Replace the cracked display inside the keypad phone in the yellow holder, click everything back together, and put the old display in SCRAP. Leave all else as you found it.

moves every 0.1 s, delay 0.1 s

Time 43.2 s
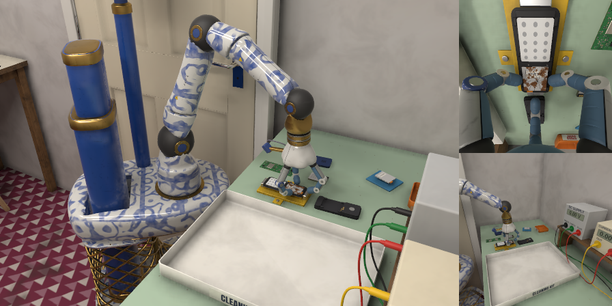C531 R548666480507600496585496553046t500469633i526515632m473516633e486574532

Ri502501500
Rt500502500i498499500m503498500
Rt500504500i496498500m505497500
hold
Rt500503500i496498501m504497500
Rt500503499i499499499m501499499
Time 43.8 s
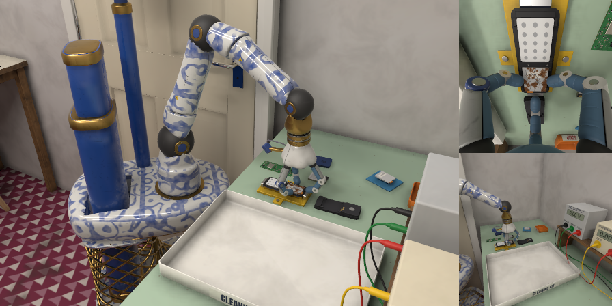C531 R548666480507600496585496553040t500471633i524514633m477513633e486574532

Rt500505498i496497498m503498498
Ri496497497
Ri495496497m503498498
Rt500505498m502499499
Ri495496498
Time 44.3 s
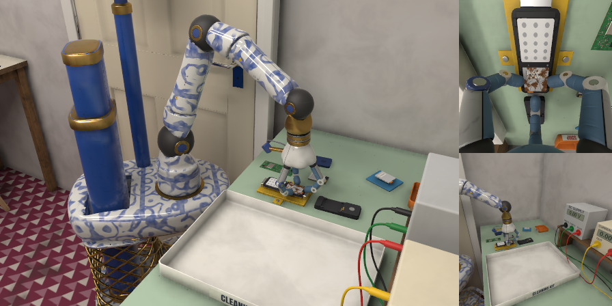C531 R548666480507600496585496553037t500471633i524515632m480511631e486574532

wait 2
R501499500
R501496500
R500492500
R500485500
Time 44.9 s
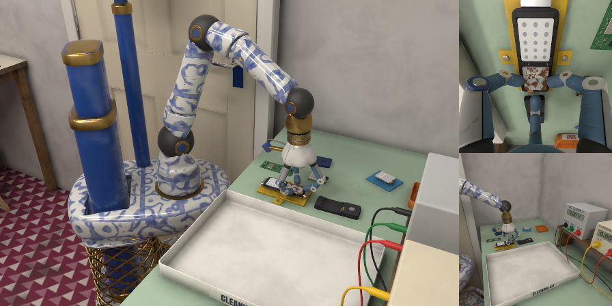C531 R548665480507600496585496553036t500472633i524515633m481511630e486574532

R500480500e492498500
R500486500
hold
Ri497494497
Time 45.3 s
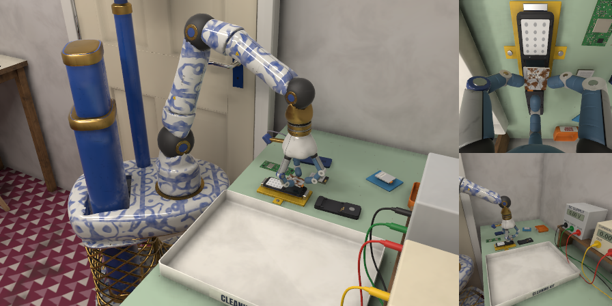C531 R548659480507600496585496553036t500472633i523516633m481511630e483573532

hold
R502500500
R513499501500500499500
R526499501499499498500
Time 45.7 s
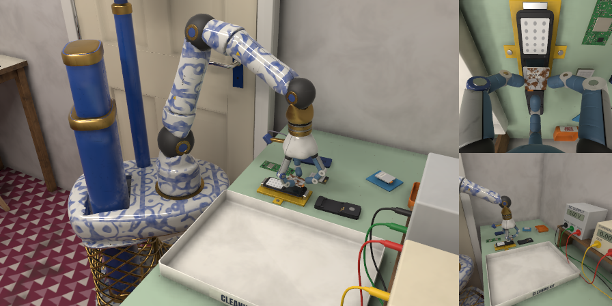C531 R549659480508600496585496553036t500472633i523516633m481511630e483573532

R540499502498499497500
R549498502498499497500
R553498503498499497500
R554498502498499496500e538521504
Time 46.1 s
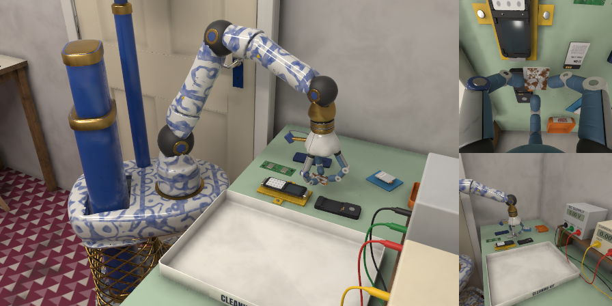C531 R563659481510599494584495554036t500472633i523516633m481511630e496578535

R553499502498499495500e535522501
R550502503498498496500e532522498
R536512502499499497500e524518498
R522522501499499497500e516513500
